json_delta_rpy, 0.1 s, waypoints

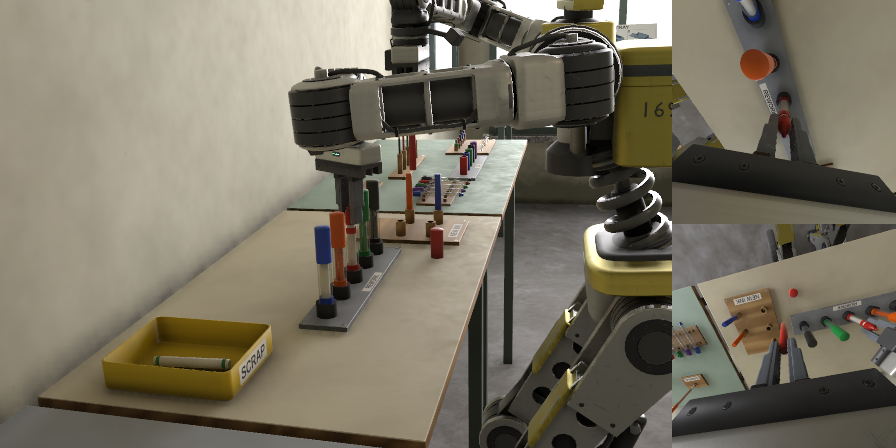R 319 -190 262, 0 0 -100, 3 100 0, 12. L 390 13 123, 0 0 -100, 84 -54 0, 17. Base. Camera 73 1201 464, 27 -92 -28, -96 -26 -5

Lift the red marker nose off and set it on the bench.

{"right": {"rotation": {"roll": 0.1, "pitch": 0.0, "yaw": -0.4}, "grip": 0.00}, "left": {"position": {"x": -0.1, "y": 0.0, "z": 2.0}, "rotation": {"roll": 0.0, "pitch": -0.1, "yaw": 1.7}, "grip": 0.00}}
